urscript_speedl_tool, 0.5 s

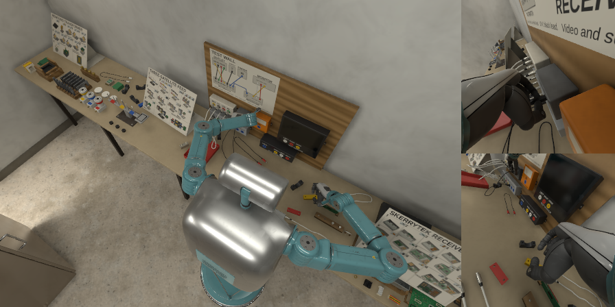R 423 1236 531, -26 97 1, 3 0 100, 10, tips 18 29 106, 18 65 108, 6 43 74. L 65 1256 1034, 19 92 34, 87 0 -49, 0, tips 15 -37 105, 18 -57 108, 6 -45 63. Base. Camera 1418, 0 84 54, 100 -1 0

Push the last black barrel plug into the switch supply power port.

speedl(in_tool([0.000, 0.000, 0.000, 0.00, 0.00, 0.00]), a=5) # right
rq_move(228) # right
set_thumb([0.000, 0.000, 0.000]) # right
set_index([0.000, 0.000, 0.000]) # right
set_middle([0.000, 0.000, 0.000]) # right
speedl(in_tool([-0.018, -0.006, -0.008, 0.00, 0.00, 0.00]), a=5) # left
rq_move(254) # left
set_thumb([-0.012, 0.036, 0.020]) # left
set_index([-0.009, -0.038, 0.025]) # left
set_middle([0.000, 0.000, 0.000]) # left
set_base([0.000, 0.000, 0.000])
